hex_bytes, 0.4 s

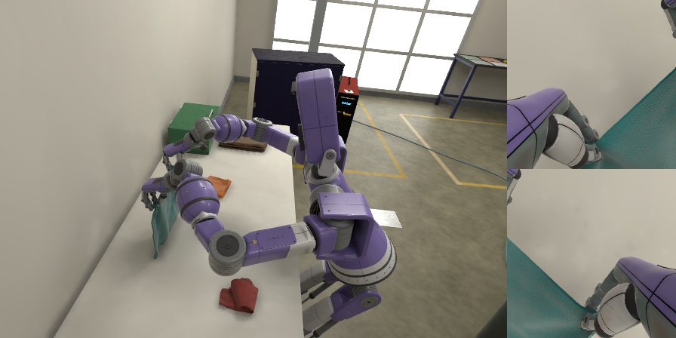R -265 726 1068, -15 99 -2, -98 -15 -16, 0, tips 16 40 125, 21 53 126, 2 47 126, -12 47 121. L -276 727 857, -15 99 4, 95 15 -26, 0, tips 15 -41 125, 22 -50 126, 3 -49 126, -13 -46 122. Base. Camera 991, 5 54 84, 100 -9 0

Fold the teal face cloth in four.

87A5D083870F806804FFF80080080080080080080080080080080080087AA2D8328EF800804FFF800800800800800800800800800800800800800800800
